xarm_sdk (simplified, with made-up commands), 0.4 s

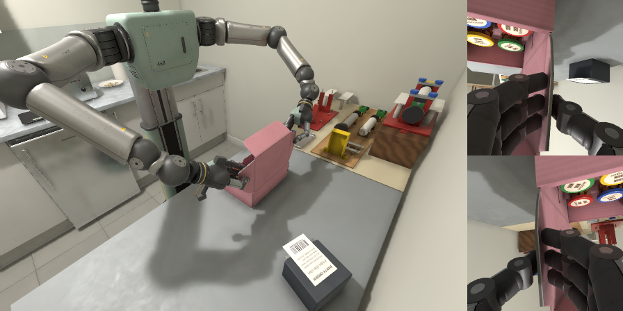R 630 -129 167, 24 82 -52, -96 29 1, 0, tips 0 -10 145, 23 5 146, 0 6 146, -23 7 147. L 631 165 166, 22 -82 -53, 96 26 -1, 0, tips 0 9 144, 23 -6 146, 0 -6 146, -23 -7 146. Base. Camera 954 -491 613, -57 57 -59, 73 69 -4
right.set_servo_cartesian([629.6, -129.5, 166.6, 178.9, 58.4, -107.5])
right.set_gripper_position(0)
right.move_thumb(0.0, -10.0, 144.5)
right.move_index(23.0, 4.7, 145.9)
right.move_middle(0.0, 5.7, 146.5)
right.move_ring(-23.0, 6.7, 147.0)
left.set_servo_cartesian([631.1, 165.5, 166.3, -179.0, 58.0, 106.1])
left.set_gripper_position(0)
left.move_thumb(0.0, 9.2, 144.3)
left.move_index(23.0, -5.6, 145.6)
left.move_middle(0.0, -6.4, 146.3)
left.move_ring(-23.0, -7.3, 146.3)
base.move(0.0, 0.0, 0.0)

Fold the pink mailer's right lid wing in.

right.set_servo_cartesian([617.3, -121.8, 166.0, 175.2, 59.3, -127.2])
right.move_thumb(0.0, 4.0, 137.7)
right.move_index(23.0, 0.0, 144.0)
right.move_middle(0.0, -2.9, 142.7)
right.move_ring(-23.0, -1.9, 143.4)
left.set_servo_cartesian([617.4, 157.2, 164.6, -175.3, 59.1, 126.5])
left.move_thumb(0.0, -4.2, 138.3)
left.move_index(23.0, -0.4, 143.5)
left.move_middle(0.0, 0.7, 143.3)
left.move_ring(-23.0, 0.4, 143.1)
base.move(0.1, -0.2, 0.0)
